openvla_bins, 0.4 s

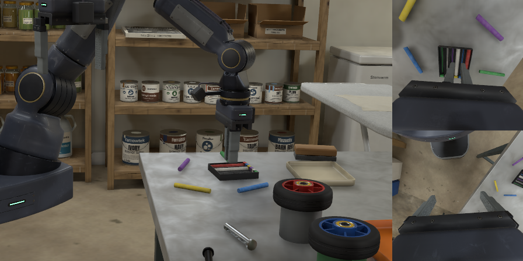R -223 -119 1177, -4 97 23, 73 -13 67, 110. L 78 57 1461, -4 97 23, -29 -24 93, 14. Camera 430, 4 -97 -23

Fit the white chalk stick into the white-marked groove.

128 128 128 128 128 128 255 128 131 128 128 128 128 32
